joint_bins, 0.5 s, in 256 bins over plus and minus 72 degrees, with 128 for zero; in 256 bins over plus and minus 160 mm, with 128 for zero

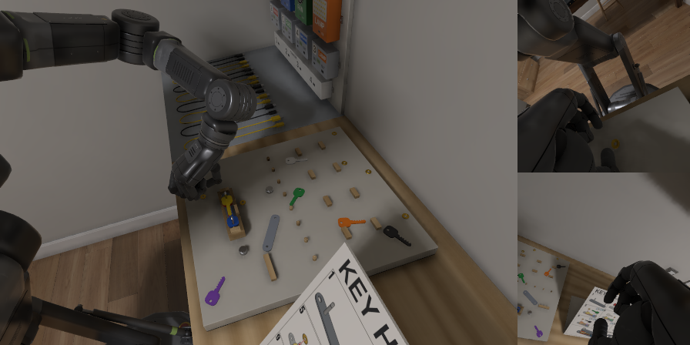R joints 134 7 -67 92 -82 113 -93, 299 45 563, 0 0 -100, 100 0 0, 11, tips 18 29 106, 17 65 108, 6 44 74, -10 40 66, -21 39 60. L joints 55 55 -75 104 103 -93 -109, 292 243 46, 0 0 -100, 90 43 0, 15, tips 17 -26 107, 17 -69 107, 6 -44 74, -10 -40 66, -21 -39 60. Torso joints 377. Base. Camera 472 -204 533, -8 71 -70, 99 -1 -12

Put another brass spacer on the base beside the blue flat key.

128 128 128 128 128 128 128 30 128 128 128 128 128 128 128 128 128 128 128 128 128 128 128 127 127 127 126 126 129 127 26 128 125 127 128 132 128 128 128 128 128 128 128 128 128 128 128 128 128 128
